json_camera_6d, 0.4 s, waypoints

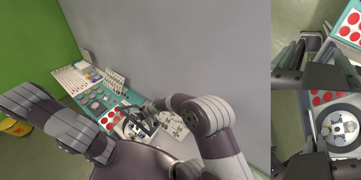R 15 199 655, -53 51 67, 62 -31 72, 12. L -424 308 625, -1 68 73, 43 -66 62, 94. Base. Camera 1849, 0 -68 -73
{"right": {"position": [0.015, 0.199, 0.655], "rotation": [-0.580, -0.800, 0.156, 0.620, -0.309, 0.721], "gripper": 0.012}, "left": {"position": [-0.424, 0.308, 0.625], "rotation": [-0.903, -0.321, 0.285, 0.429, -0.658, 0.618], "gripper": 0.094}, "base": [0.000, 0.000, 0.000]}

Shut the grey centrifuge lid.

{"right": {"position": [-0.026, 0.286, 0.670], "rotation": [-0.577, -0.788, 0.215, 0.599, -0.228, 0.768], "gripper": 0.009}, "left": {"position": [-0.424, 0.308, 0.625], "rotation": [-0.903, -0.321, 0.285, 0.429, -0.659, 0.617], "gripper": 0.094}, "base": [0.000, 0.000, 0.000]}
